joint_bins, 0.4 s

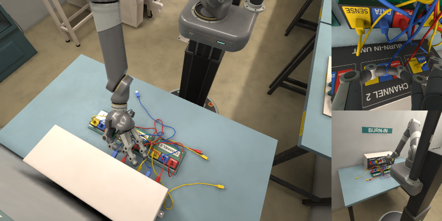R joints 40 58 18 112 -40 -31 -64, 668 -121 117, 67 23 -70, -6 96 26, 0, tips 0 -12 156, 30 107 169, 0 7 158, -30 103 173. Torso joints 968. Base. Camera 778 135 839, -44 -20 -87, -43 90 1

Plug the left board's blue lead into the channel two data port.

128 130 129 124 125 131 129 0 128 132 125 128 121 132 128 122 122 128 127 129 128 128 128 128
